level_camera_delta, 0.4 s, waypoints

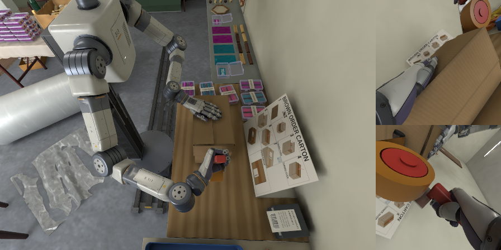R 134 587 257, 99 5 13, -13 -8 99, 0, tips 44 70 101, 17 33 81, 5 30 78, -8 25 76, -18 26 77. L 41 771 557, 38 91 -18, -82 42 39, 29, tips 52 -104 74, 27 -143 97, 4 -153 102, -18 -145 97, -40 -123 85. Base. Camera 1719, -4 82 56, 100 5 0

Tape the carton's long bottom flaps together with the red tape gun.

R502499505504500501500t501515485i499501497m500501497r499500498l506498492 L499510503503500505485t499501502i499503503m502511511r500502502l500500499 B500500500
